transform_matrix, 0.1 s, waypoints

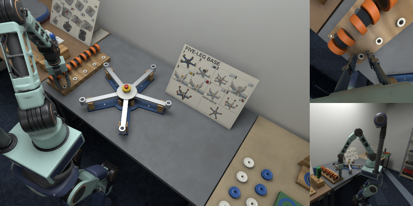R 357 239 54, 0 0 -100, 77 -63 0, 38. Base. Camera -228 -565 1091, 55 23 -80, 43 -90 4
matrix: 0.633 0.775 0.001 0.357 0.775 -0.633 0.002 0.239 0.002 -0.001 -1.000 0.054; gripper: 0.038
base: 0.000 0.000 0.000

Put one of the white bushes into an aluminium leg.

matrix: 0.623 0.783 -0.003 0.357 0.783 -0.623 0.004 0.239 0.002 -0.005 -1.000 0.052; gripper: 0.000
base: 0.000 0.001 0.001
